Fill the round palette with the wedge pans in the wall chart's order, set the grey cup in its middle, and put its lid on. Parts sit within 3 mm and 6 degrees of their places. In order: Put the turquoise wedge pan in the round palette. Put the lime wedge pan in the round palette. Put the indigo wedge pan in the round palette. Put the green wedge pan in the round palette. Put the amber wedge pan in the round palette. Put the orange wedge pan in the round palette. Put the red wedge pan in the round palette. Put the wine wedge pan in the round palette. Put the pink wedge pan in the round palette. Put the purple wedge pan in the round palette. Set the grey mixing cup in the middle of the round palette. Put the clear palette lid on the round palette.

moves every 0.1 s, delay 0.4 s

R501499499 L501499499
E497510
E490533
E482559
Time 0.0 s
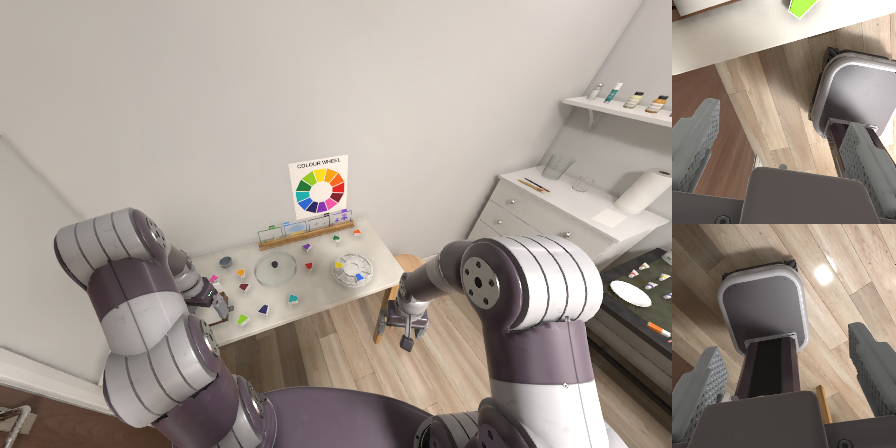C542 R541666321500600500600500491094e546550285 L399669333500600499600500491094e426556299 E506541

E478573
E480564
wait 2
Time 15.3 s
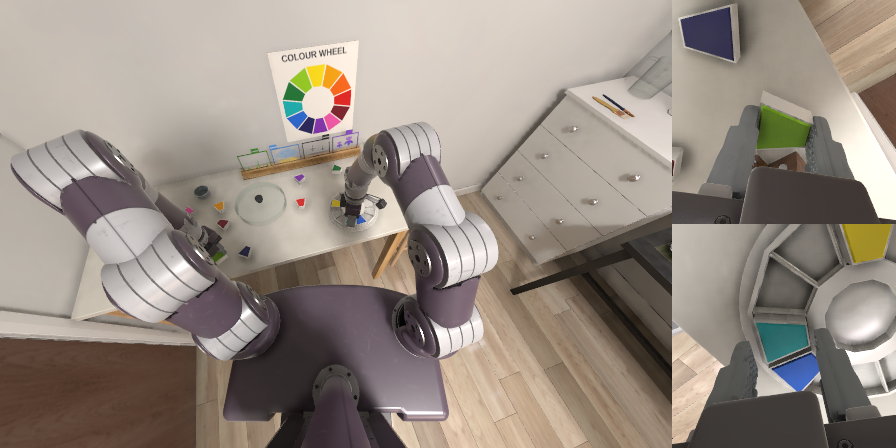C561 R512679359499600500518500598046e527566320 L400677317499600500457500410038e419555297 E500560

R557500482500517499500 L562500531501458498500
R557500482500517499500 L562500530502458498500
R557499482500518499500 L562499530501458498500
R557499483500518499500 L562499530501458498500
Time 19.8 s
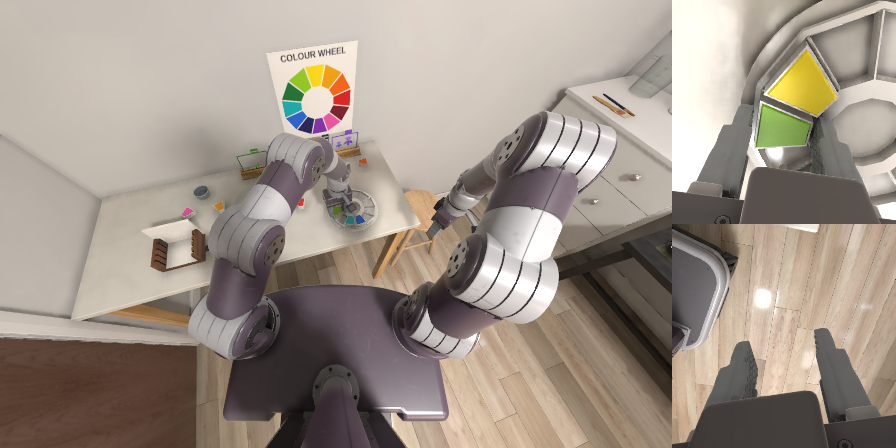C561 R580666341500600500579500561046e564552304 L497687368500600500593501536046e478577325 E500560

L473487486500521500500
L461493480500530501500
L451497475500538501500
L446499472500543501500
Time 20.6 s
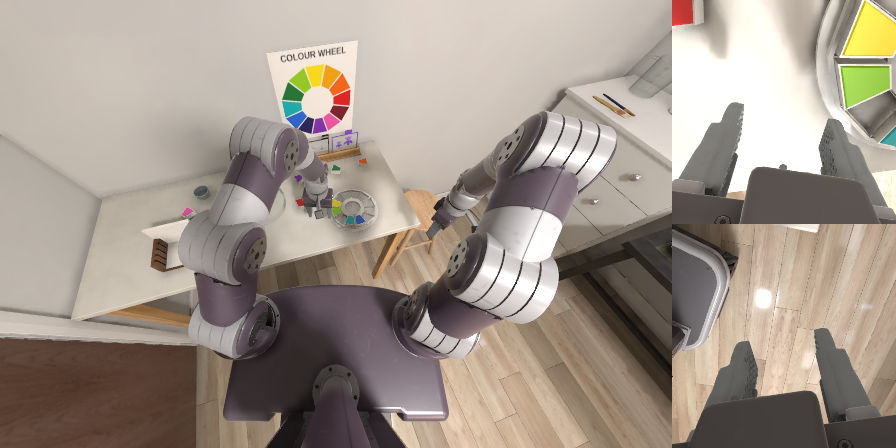C561 R580666341500600500579500561046e564552304 L479679358500600501599500485060e469565320 E500560

L444500471500544501500
L443500471500544502500
L443501471500545502500
L445502471500544502500
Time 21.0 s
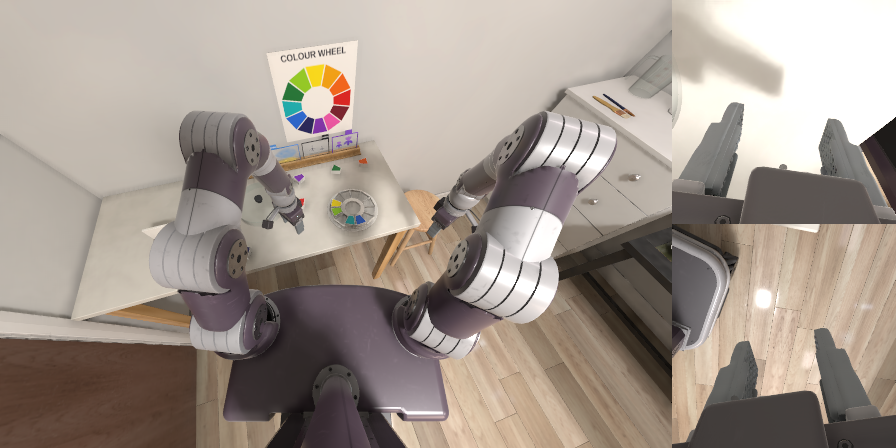C561 R580666341500600500579500561046e564552304 L456679346501600500569499428060e455559315 E500560

L451503474500538502500
L460504479500531501500
L472503485499522501500
L483502491499513502500
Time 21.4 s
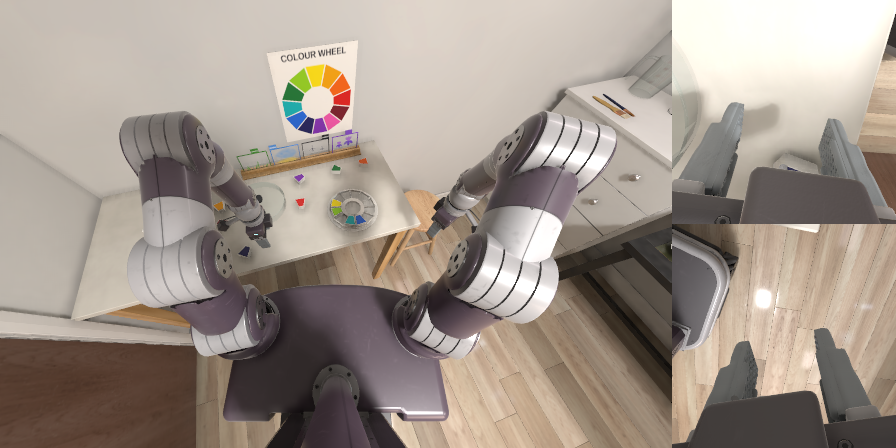C561 R580666341500600500579500561046e564552304 L433679334501600501511500401060e440556310 E500560

L492501495500506501500
hold
L499500499
hold
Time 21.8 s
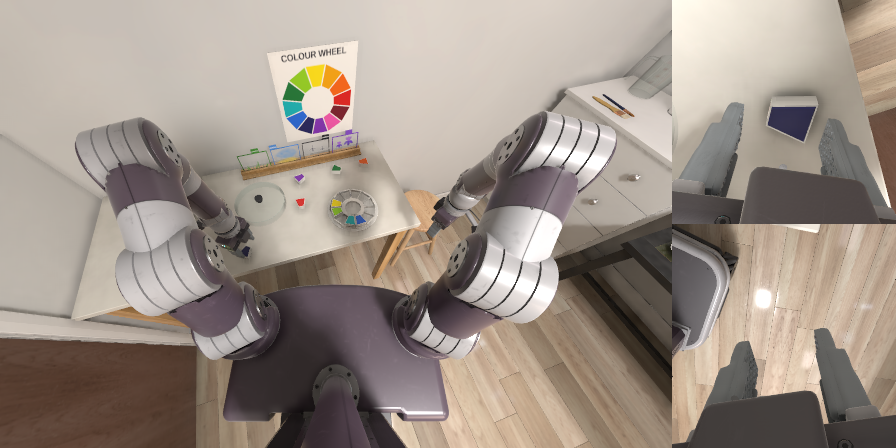C561 R581666341500600500579500561046e564552305 L419681327501600500471500404060e429557306 E500560

L500500499
L501504499
L502510498500500501500
L502514498
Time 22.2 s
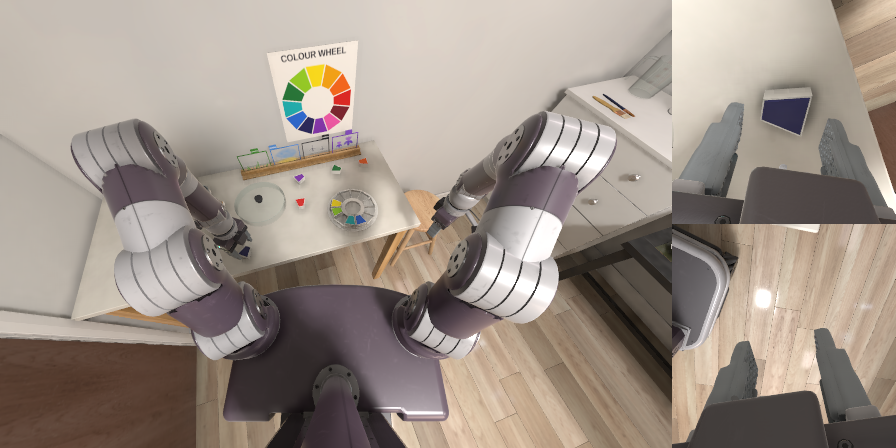C561 R580666341500600500579500561046e564552304 L417681326501600500468500405060e427557306 E500560

L501515499
L500512499
L500509499
hold
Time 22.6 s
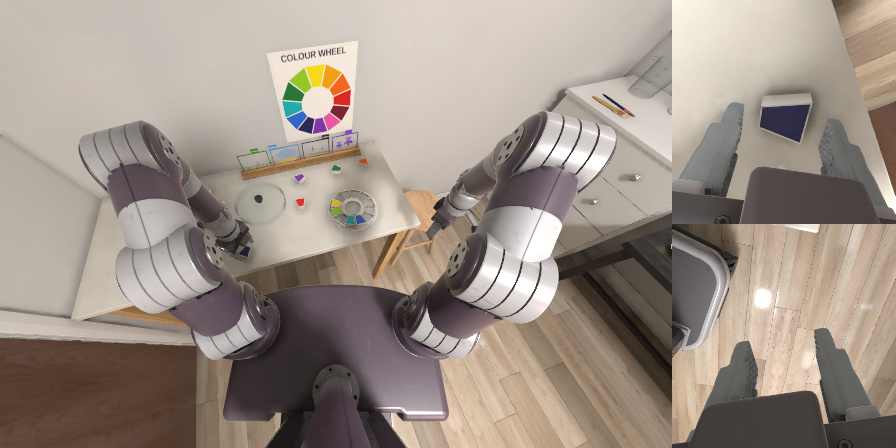C561 R580666341500600500579500561046e564552304 L418684326500600500468500405060e427559307 E500560

hold
hold
L500499499500500500475
hold
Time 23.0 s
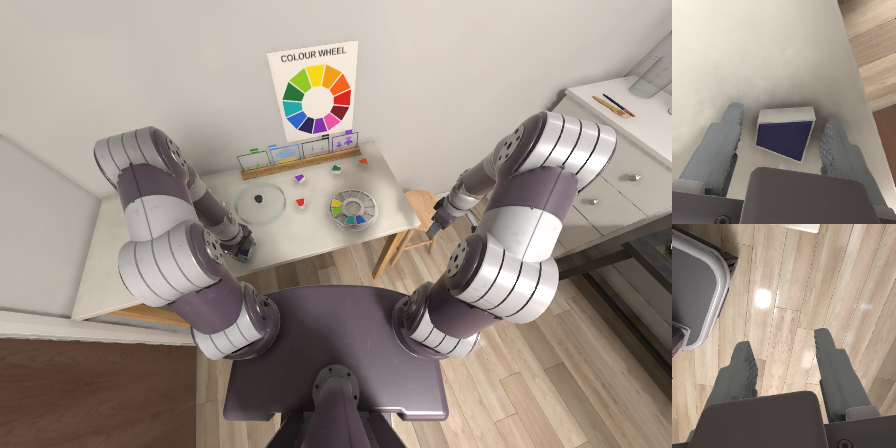C561 R580666341500600500579500561046e564552304 L418689325500600500468500405060e426563310 E500560

hold
hold
L500500499500500500494
hold
hold
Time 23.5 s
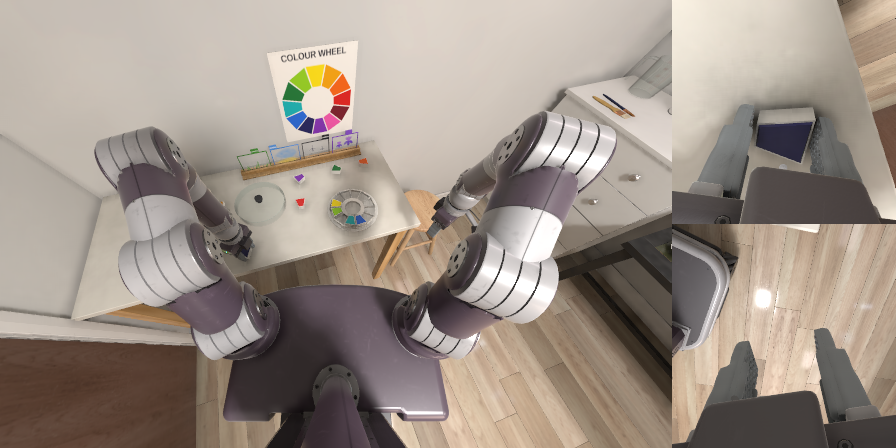C561 R580666341500600500579500561046e564552304 L418689325500600500468500405038e426564310 E500560

L500486499
L500472499
L500459499
L500454499
L500463498
L500478498
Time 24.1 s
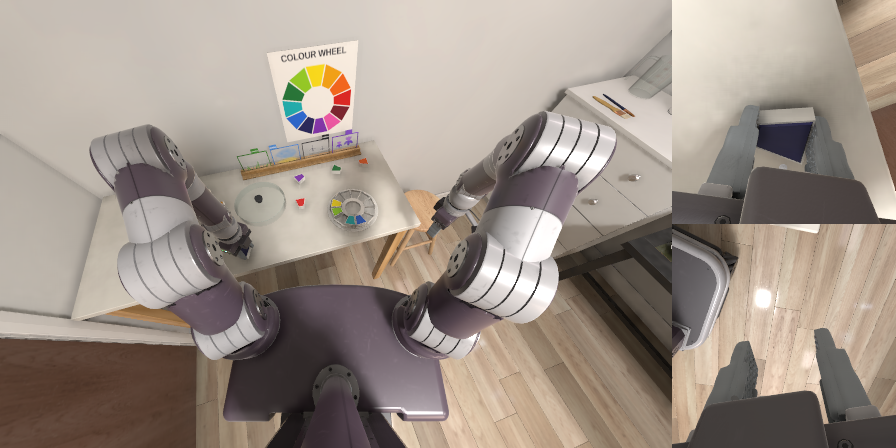C561 R581666341500600500579500561046e564552304 L418686325500600500468500405038e426562309 E500560

L500490500
hold
hold
hold
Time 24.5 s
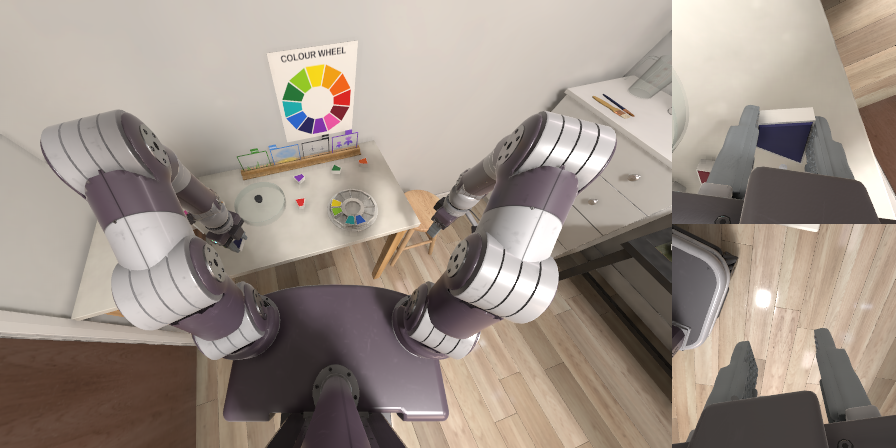C561 R580666341500600500579500561046e564552305 L418670326499600500468500405038e431550299 E500560

B501500500
B508500502
B521500505
B536499509
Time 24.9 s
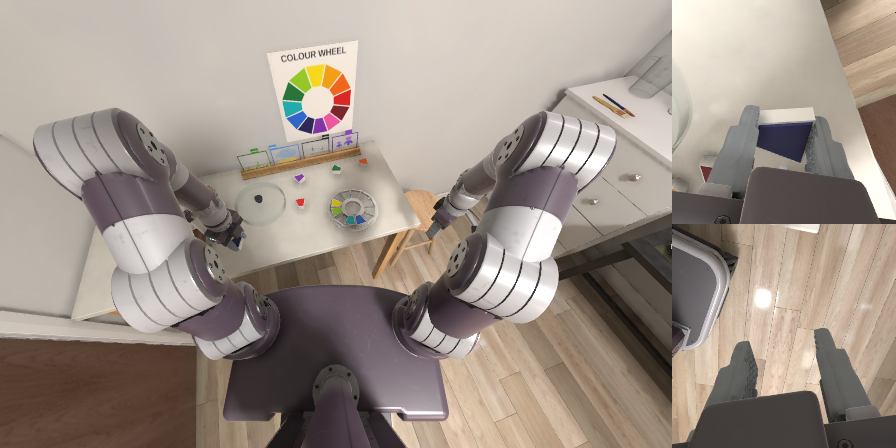C561 R580666341500600500579500561046e564552304 L418669326500600500468500405038e432548298 E500560

B548499512
B556500514
B558500514
B555499514
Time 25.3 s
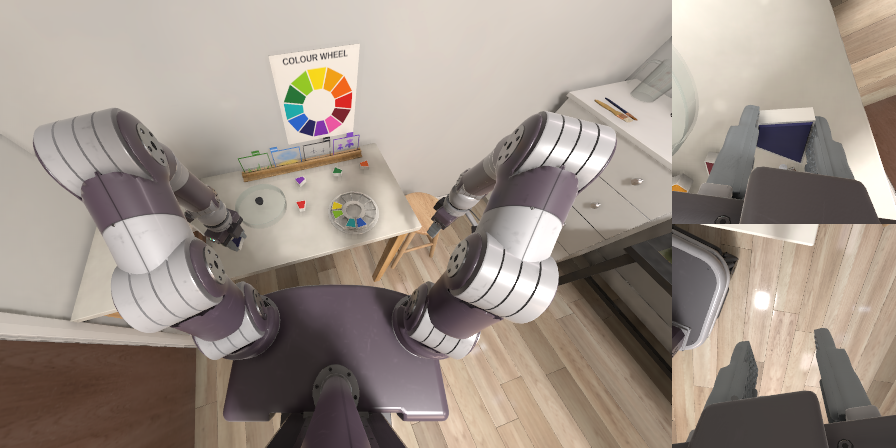C560 R580665342500600501579500561046e564552305 L418668327500600501468501405038e432548299 E500560

B548499512
B537500510
B523500506
hold
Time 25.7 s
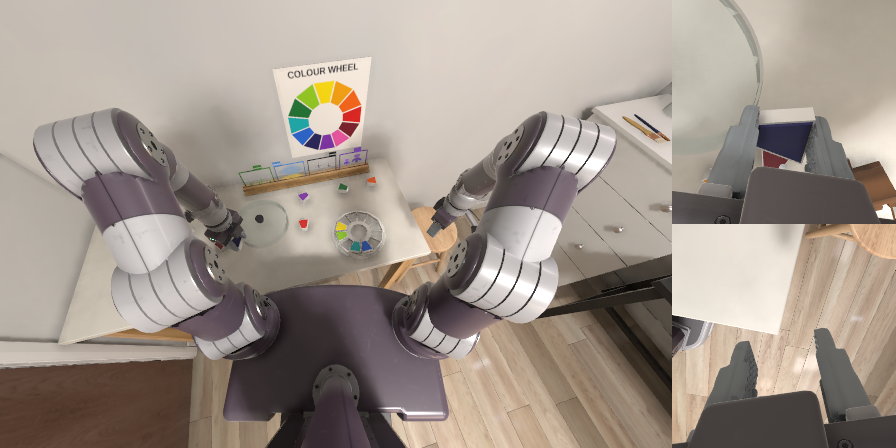C561 R580666341500600500579500561046e564552300 L418669325500600500468500405038e432548294 E500560

hold
hold
hold
hold
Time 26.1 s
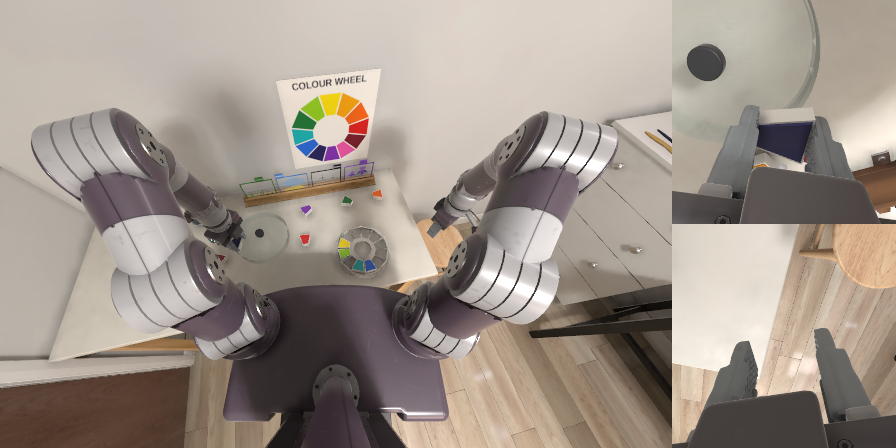C561 R580666339500600499579501561046e564552301 L418669324500600499468499405038e432548295 E500560

hold
hold
hold
L506499499500498500500
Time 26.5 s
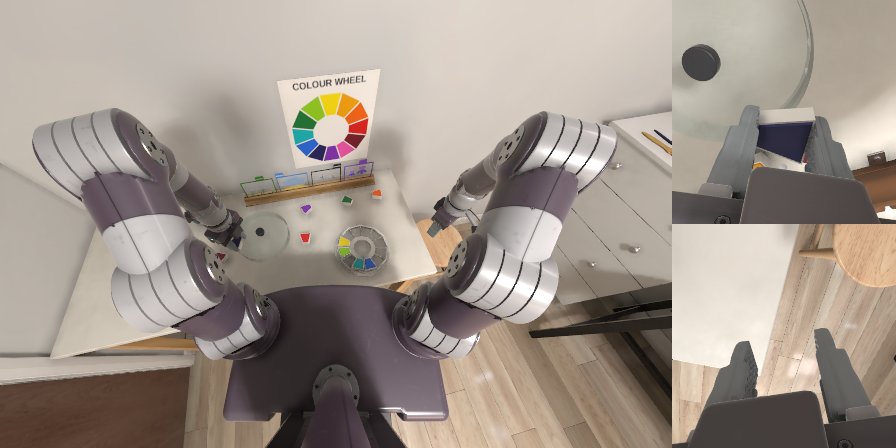C560 R580666341500600500579500561046e564552305 L418668326500600500468500405038e432548298 E500560

L514500502500496500500
L528500504500492499500
L540500505501488499500
L550500504501485499500
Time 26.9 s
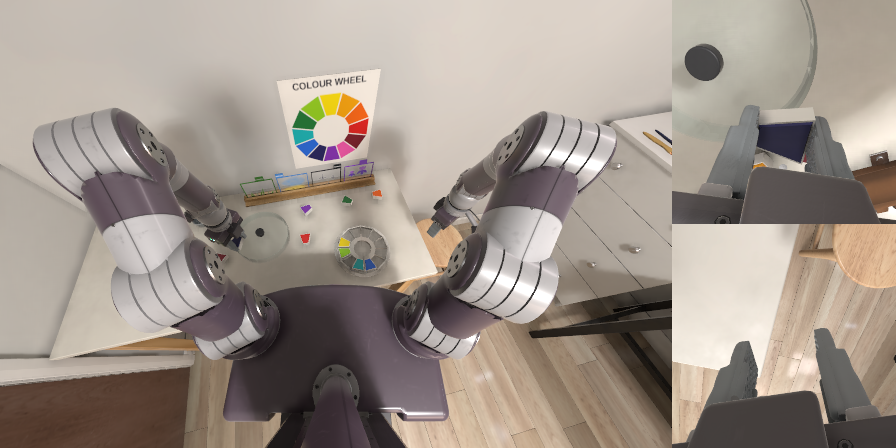C561 R580666341500600500579500561046e564552305 L418669326500600500468500405038e432548298 E500560

L557500504500484499500
L561500503500483499500
L562501502500482498500
L562501500500482498500
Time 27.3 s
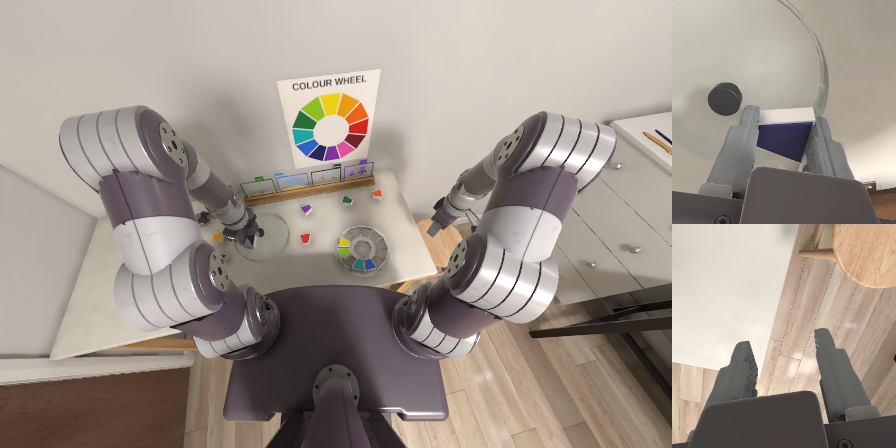C561 R580666341500600500579500561046e564552304 L431669328499600500482500402038e438548299 E500560

L563501498500483498500
L563500496500483498500
L564500495500482498500
L564500494500482498500
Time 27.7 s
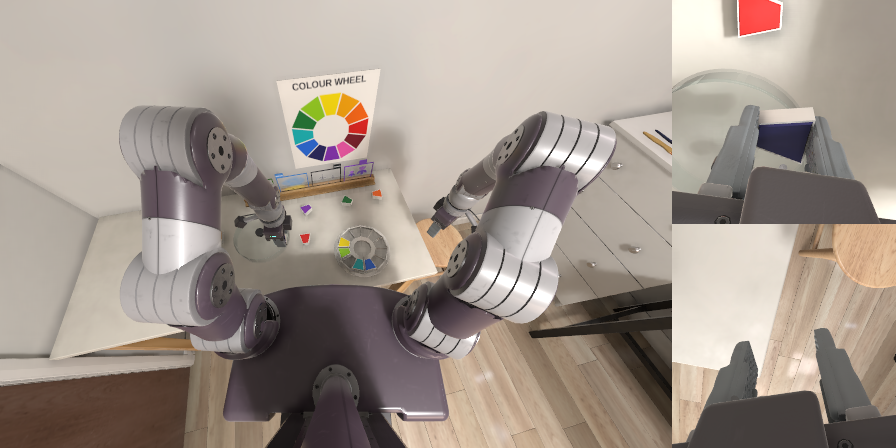C561 R580666341500600500579500561046e564552304 L456669330499600500507500400038e452548301 E500560

L564500493500483498500
L563501491500483498500
L563502488500483498500
L563506486499482498500
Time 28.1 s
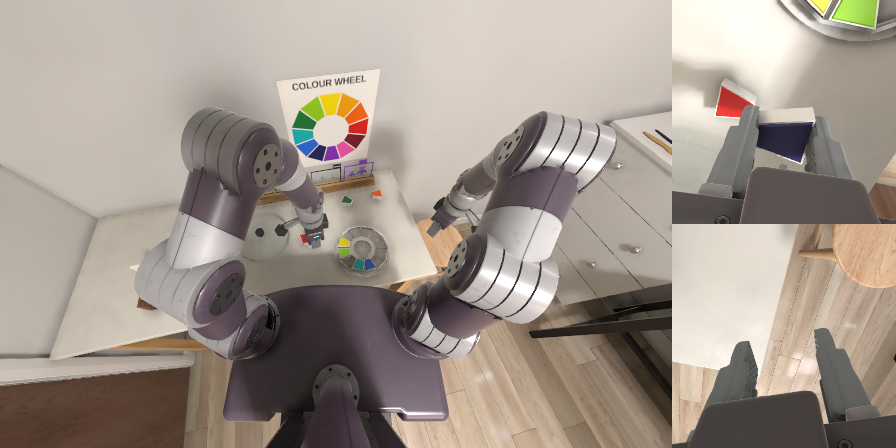C561 R580666341500600500579500561046e564552304 L482670329499600500532501405038e467549301 E500560

L561511485499483498500
L553514486500485499500
L543515487500488499500
L529513490500491498500
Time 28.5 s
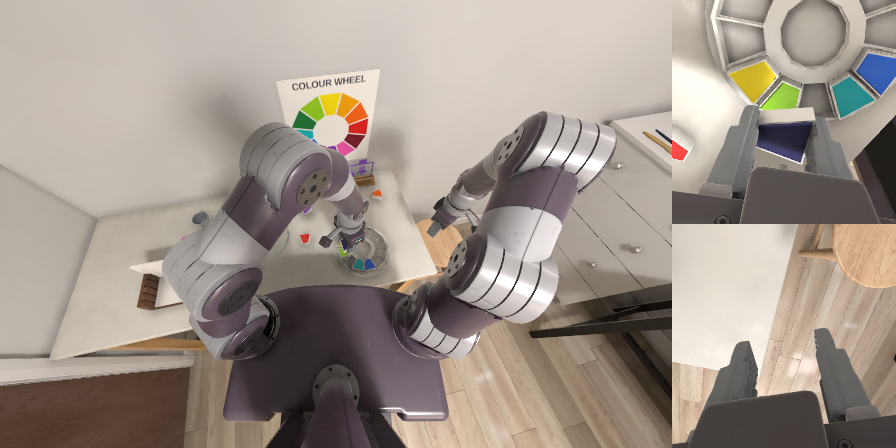C561 R580666341500600500579500561046e564552304 L509671326499600501555501416038e482553298 E500560

L517509494500495498500
L507504497
L502501498
hold
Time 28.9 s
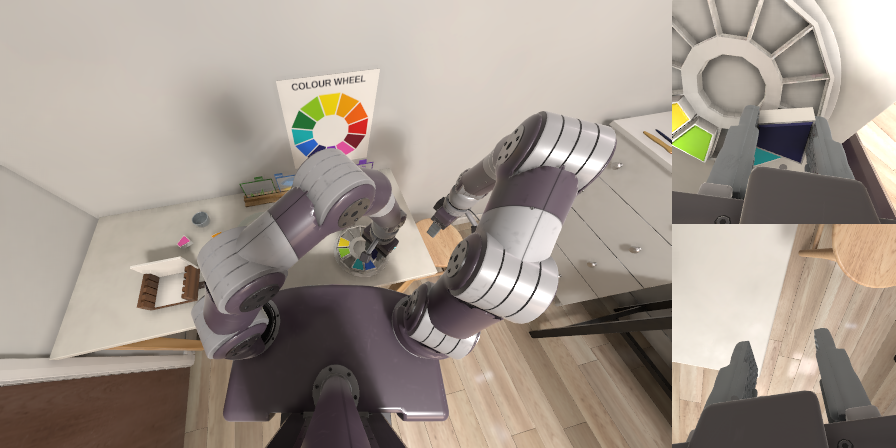C561 R580666341500600500579500561046e563552304 L530677321499600500571501429038e496562297 E500560

hold
L498503499
L498506500
L498509500
L499511499
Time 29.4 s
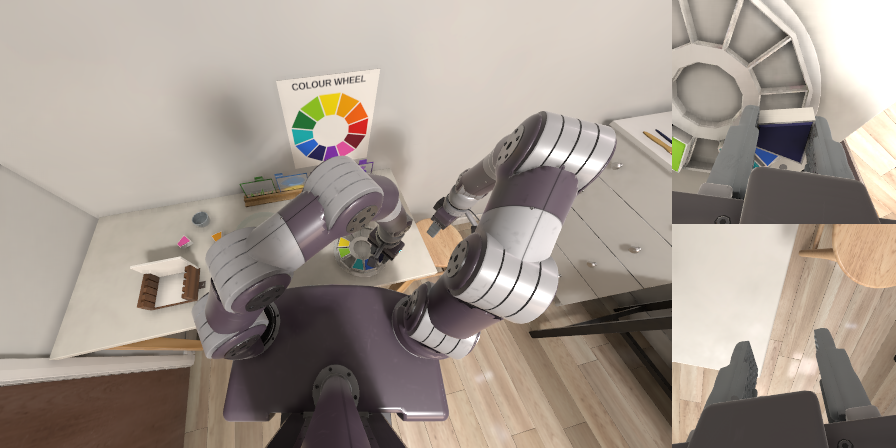C561 R580666341500600500579500561046e564552304 L533679320500600500573500431038e499564296 E500560

L499512499
L499510499
L499508499
L499507499500500500510
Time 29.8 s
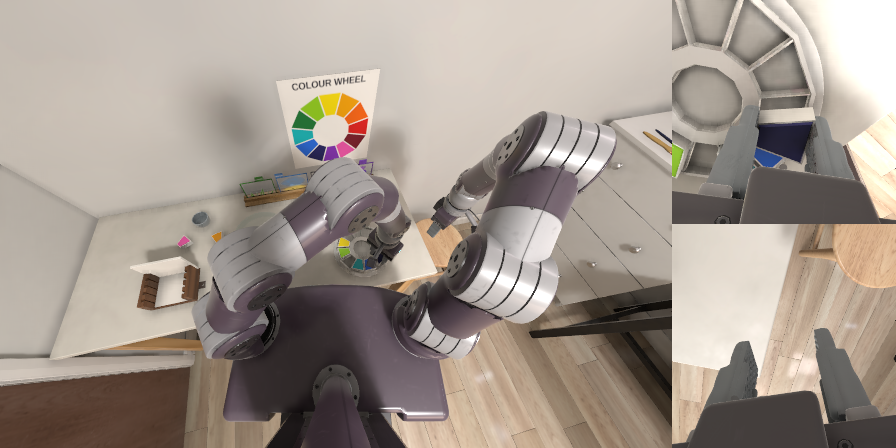C561 R580666341500600500579500561046e564552304 L533682320500600500573500431038e500566297 E500560

L500504499500500500508
hold
hold
hold
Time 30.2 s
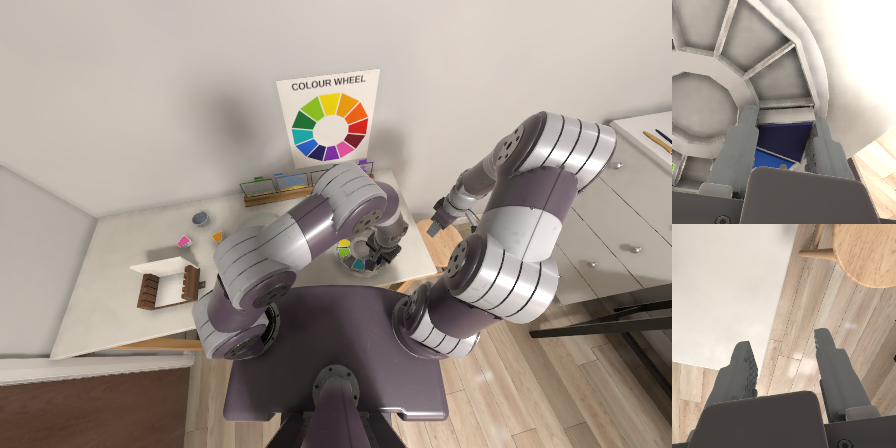C561 R580666341500600500579500561046e563552304 L533686320500600500573500431038e502570298 E500560

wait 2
R493500503500502500514 L499492499
R485501508500506500500 L498486500
R471503516501511500500 L492482502500498500500
R459505524501516500500 L484482505500495500500
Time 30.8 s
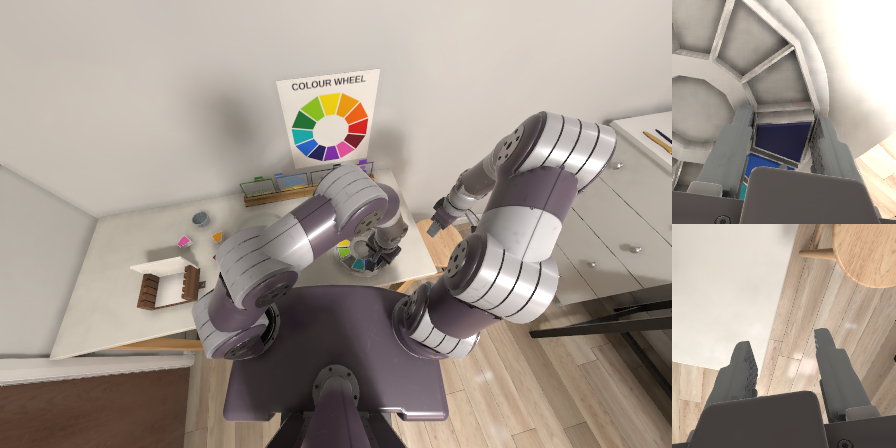C561 R580666341500600500579500561046e564552304 L533688320500600500573500431046e502571299 E500560

R449507530500520500500 L471486511500490500500
R444508533500522500500 L457492516500486500500
R441508534501523500500 L447496520500483500500
R441508534501524501500 L442498522500481500500
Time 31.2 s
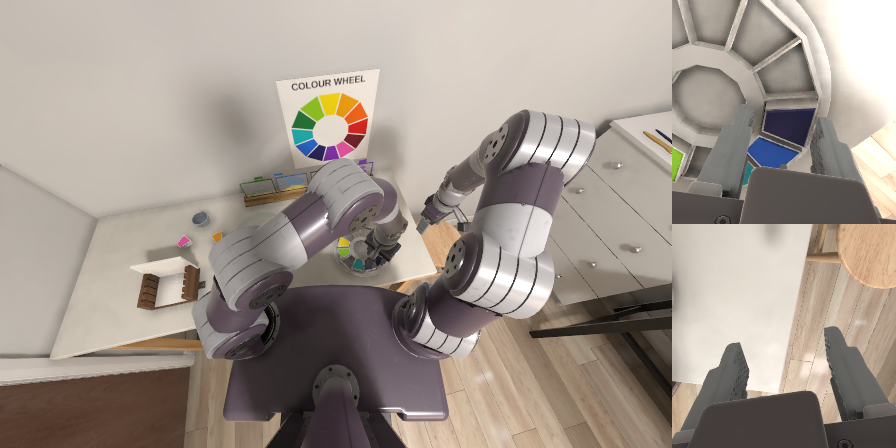C561 R571667346500600500586500552060e560553307 L531682321500600500574500433046e500567298 E500560

R441508534501524501500 L439500523500480501500
R441509534501523501500 L439500523500480501500
R441509534501523501500 L439500523500480501500
R442510534501523501500 L440499523501480501500
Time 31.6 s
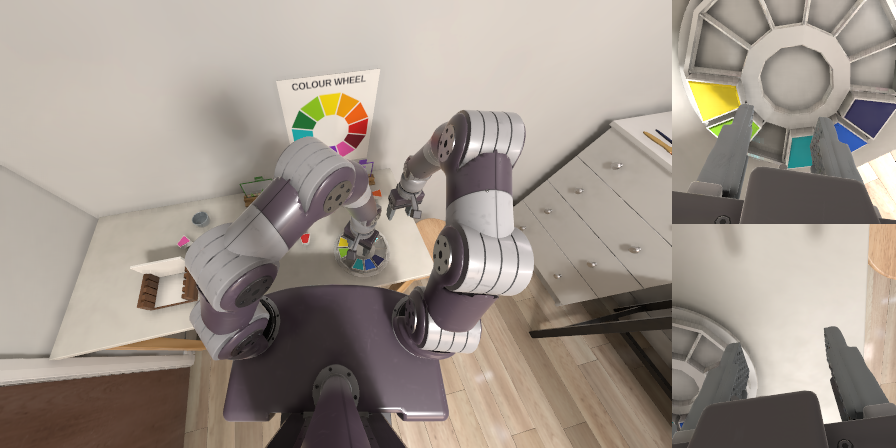C561 R548671359501600500598499521060e548558316 L513679328501600500587499450046e490561301 E500560

R449510530501520501500 L447496520501483501500
R459510524501516501500 L457488516501486501500
R472508516501511501500 L470470510500490501500
R483505509501507501500 L482456505500494501500
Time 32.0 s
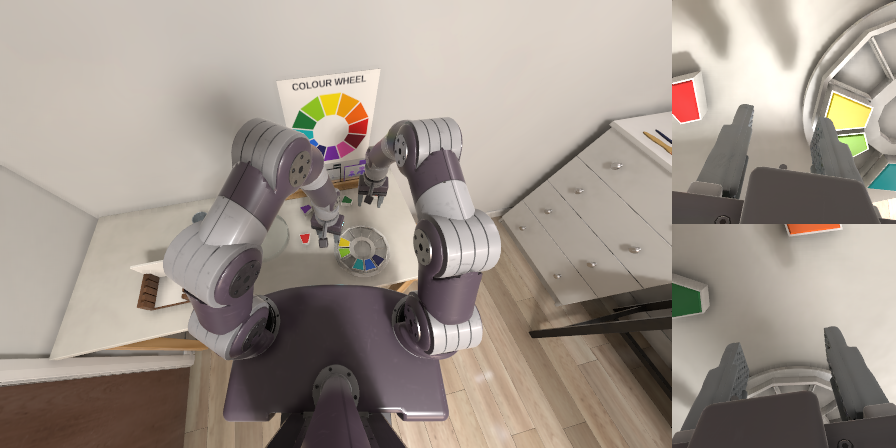C561 R523675373501600499599499487060e535567324 L487679337501600499597499477046e475559309 E500560

R493501504 L492466502
L497486500500499501500
hold
R500500500
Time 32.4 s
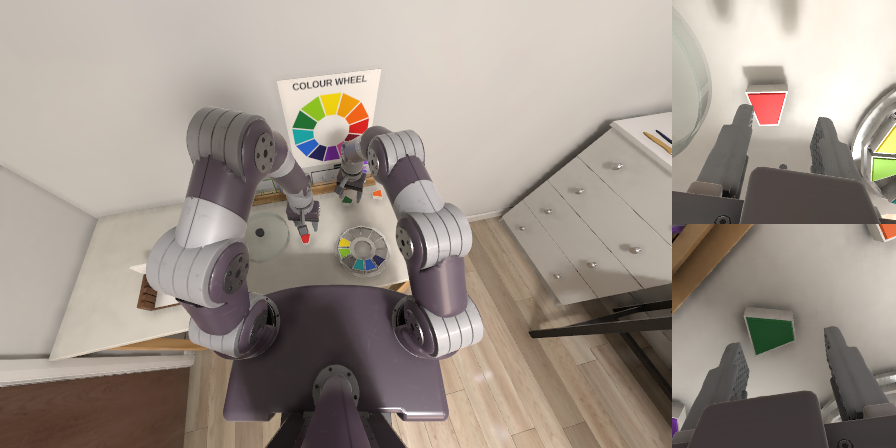C561 R508679382501600500594499467060e525578330 L472671343501600500600499495046e463554309 E500560

hold
hold
L501499498
R501499498 L502499499
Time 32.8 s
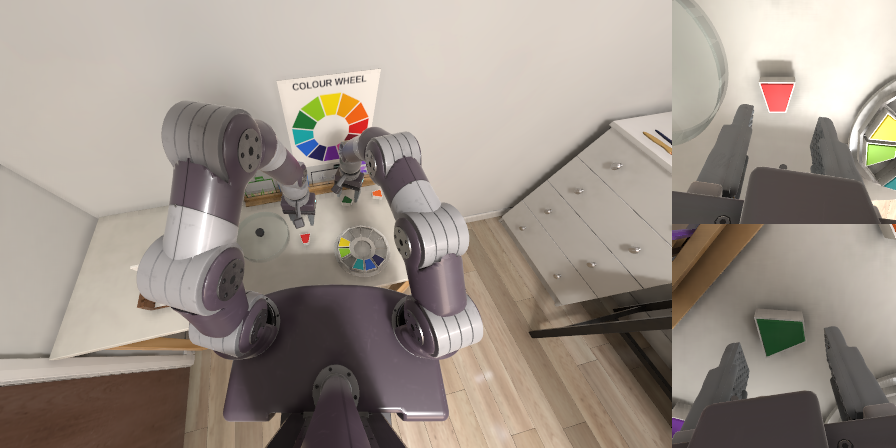C561 R507679383500600500594500465060e524580331 L470665344501600500600499497046e461550304 E500560

hold
hold
hold
R500503500
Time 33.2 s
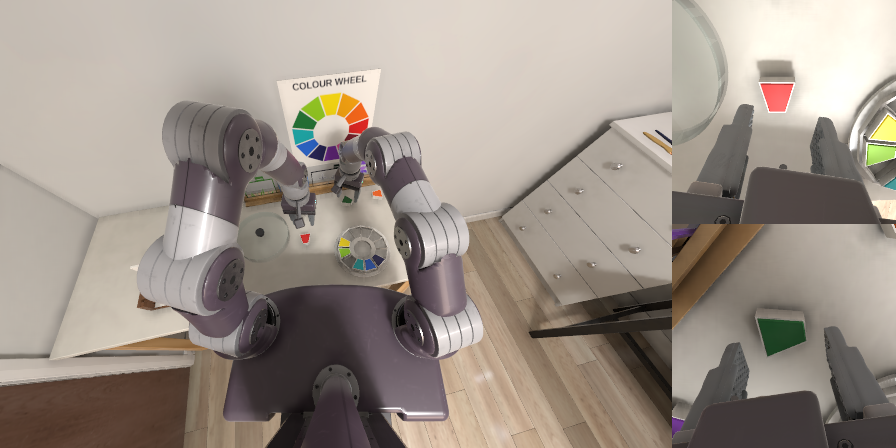C561 R507679383500600500594500465060e524580331 L470665344500600500600500497046e461550305 E500560

R501508501
R501511501
R500512500
R500511499
R500507499
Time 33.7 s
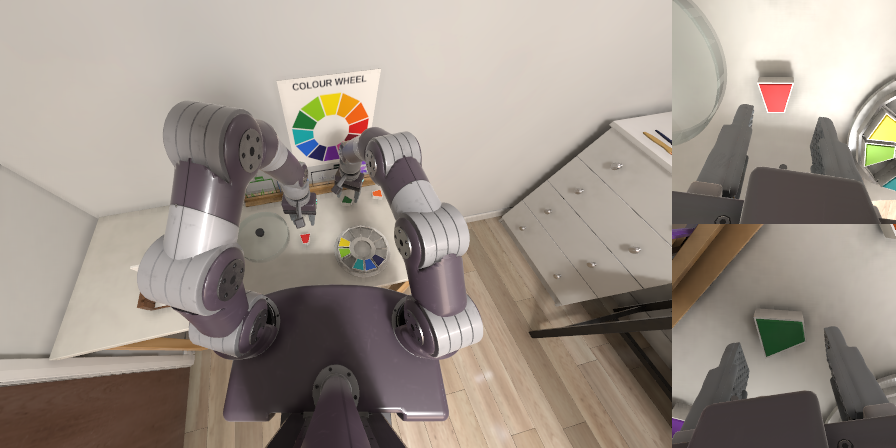C561 R507680383500600500594500465060e524580331 L470665344500600500600500497046e461550305 E500560

R500503499
hold
hold
R501499499500501500475
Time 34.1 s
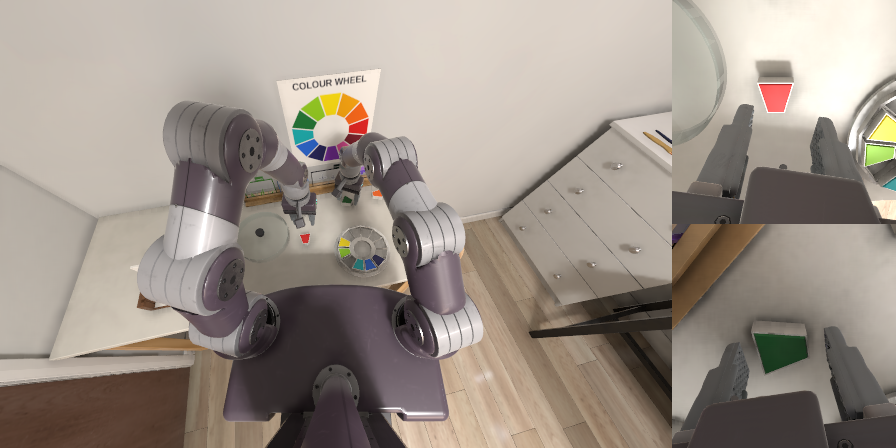C561 R507685383500600500594500465060e524584332 L470665344500600500600500497046e461550304 E500560

hold
R500499499500500500500
R500499499500499500494
hold
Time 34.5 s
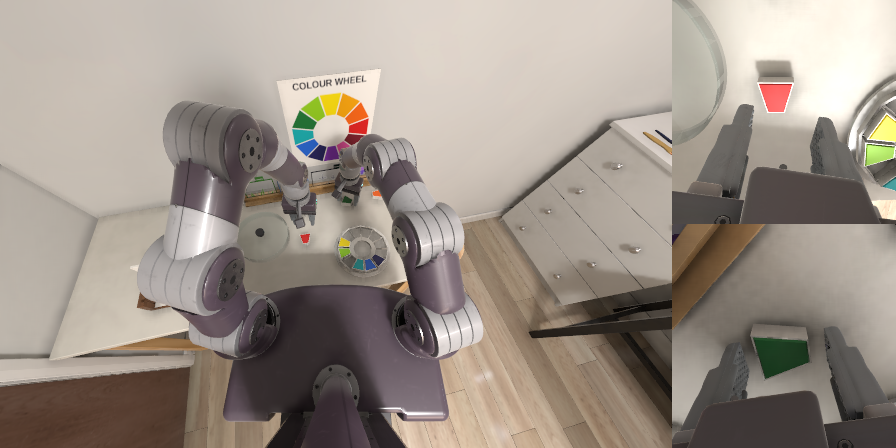C561 R507686383500600500594500465060e524585332 L470665344500600500600500497046e461550304 E500560

hold
hold
hold
R500490499 L493500498500503501514
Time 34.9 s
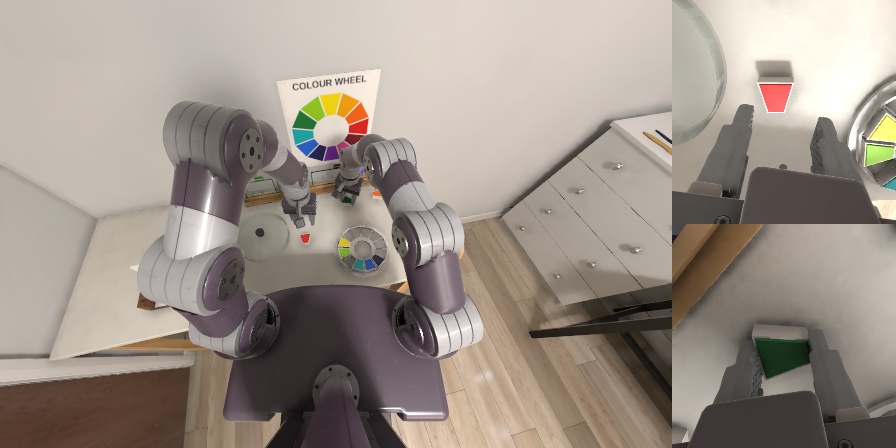C561 R507686383500600500594500465038e524585332 L470665344500600500600500497046e461550304 E500560

R500482498 L484502498500506501500
R500476493500497500500 L469505498500510500500
R500475484500492500500 L455507497500515500500
R500478470500485500500 L444509496500519500500
R500484456500478500500 L438510496501522501500
